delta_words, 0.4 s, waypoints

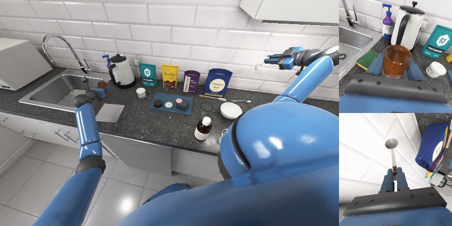R 559 295 642, -36 42 83, -57 61 -55, 13. L -431 469 611, -1 34 94, 100 0 2, 60. Base. Head -29 50. Camera 604, 0 77 64, 100 0 0

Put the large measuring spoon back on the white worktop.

R right 95 down 51 near 33 tipnear 8 cw 19 tipright 26 close 13 L right 0 close 10 B500500500
